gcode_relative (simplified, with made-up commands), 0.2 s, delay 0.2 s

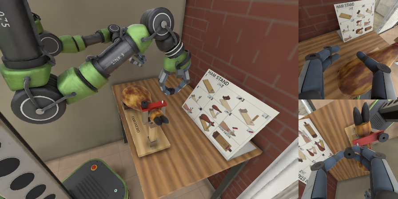R 381 -372 351, 5 6 -100, -69 73 1, 17, tips 0 -17 144, 12 17 146, -12 17 146. L 564 -57 316, 35 -74 -58, -91 -42 0, 41, tips 0 30 145, 12 -28 147, -12 -29 146. Base. Camera -18 -585 646, 62 50 -61, 63 -78 0

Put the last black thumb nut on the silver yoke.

T1 G91 G1 X-0.9 Y2.9 Z-4.4 A-0.3 B0.3 C0.8 S1.5
T2 G91 G1 X0.0 Y0.0 Z0.0 A0.0 B0.0 C0.0 S41.0
